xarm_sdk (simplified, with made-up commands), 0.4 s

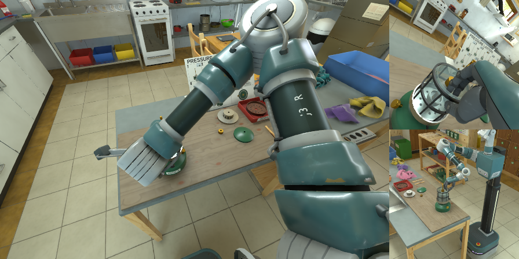R 463 -38 211, 31 -12 -94, 87 -37 34, 12, tips 15 29 123, 24 56 124, 6 57 124, -10 42 58, -22 41 52. Base. Head -20 48. Camera 128 -29 621, 63 -23 -74, -34 -94 0
arm.set_servo_cartesian([463.2, -37.9, 210.8, 160.3, -0.5, 67.4])
arm.set_gripper_position(110)
arm.move_thumb(15.0, 29.4, 123.0)
arm.move_index(23.6, 56.4, 124.2)
arm.move_middle(6.3, 57.2, 124.3)
arm.move_ring(-10.2, 42.1, 57.6)
arm.move_little(-22.2, 41.3, 52.0)
base.move(0.0, 0.0, 0.0)
head.move(-19.9, 47.9)

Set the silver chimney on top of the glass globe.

arm.set_servo_cartesian([463.7, -38.5, 223.3, 160.2, -0.5, 67.4])
arm.set_gripper_position(153)
arm.move_thumb(14.9, 30.7, 124.3)
arm.move_index(23.7, 62.4, 124.8)
arm.move_middle(5.7, 62.2, 124.5)
arm.move_ring(-10.3, 40.8, 62.6)
arm.move_little(-21.7, 39.8, 57.0)
